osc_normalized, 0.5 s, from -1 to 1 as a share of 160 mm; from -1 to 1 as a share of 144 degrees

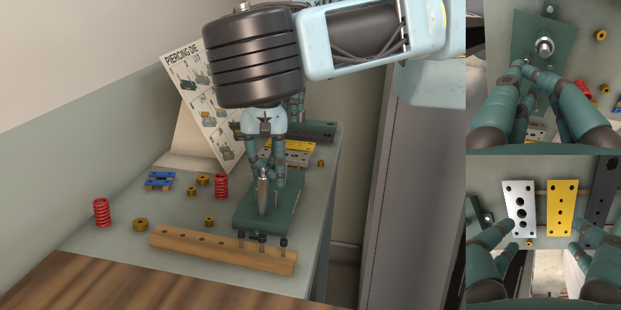R 344 -172 936, 0 0 -100, 1 -100 0, 69, tips 19 -43 131, 19 43 131, -19 43 131, -19 -43 131. L 339 117 909, 0 0 -100, 97 25 0, 0, tips 19 -19 124, 19 -32 141, -19 -10 139, -19 10 140. Base. Camera 166 850 1273, 28 -87 -40, -95 -30 -1

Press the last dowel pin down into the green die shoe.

[-0.001, 0.002, 0.001, 0.000, 0.000, 0.000, -0.25, 0.000, 0.000, 0.000, 0.000, 0.000, 0.000, 0.000, 0.000, 0.000, 0.000, 0.000, 0.000, -0.151, -0.264, 0.166, 0.000, 0.000, -0.367, 1.00, 0.000, 0.000, 0.000, 0.000, -0.021, 0.001, 0.000, 0.000, 0.000, 0.000, 0.000, 0.000, 0.000, 0.000, 0.000]
